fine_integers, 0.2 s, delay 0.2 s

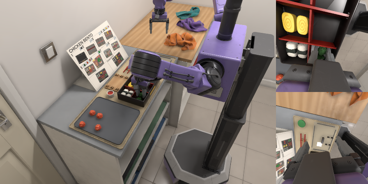R 464 -260 217, 0 0 -100, -93 -37 0, 94. L 402 176 42, 0 0 -100, -100 1 0, 29. Base. Camera 34 916 850, 34 -64 -69, -90 -43 -4
46430,-25951,21678,-25939,17622,-6,9400,40161,17618,4207,22090,-22330,66,2875,0,0,0

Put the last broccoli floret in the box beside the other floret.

46437,-25961,21697,-25938,17622,0,9400,40149,17602,3575,22090,-22316,62,2617,1,-3,-2
